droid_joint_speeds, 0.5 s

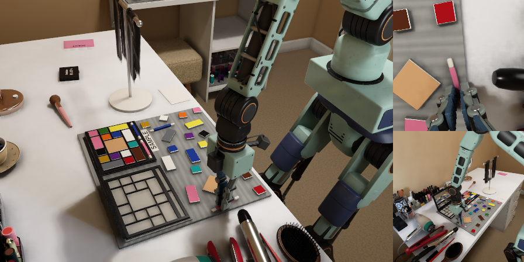R joints -11 47 3 111 -7 23 9, 466 101 32, -1 -1 -100, -17 99 -1, 8. Torso joints 367. Base. Camera 832 635 732, -37 -70 -61, -90 43 5

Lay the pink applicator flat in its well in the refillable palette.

[0.16, -0.09, 0.15, -0.08, -0.18, 0.18, -0.43, 0.95, 0.000, 0.000, 0.000, 0.000]
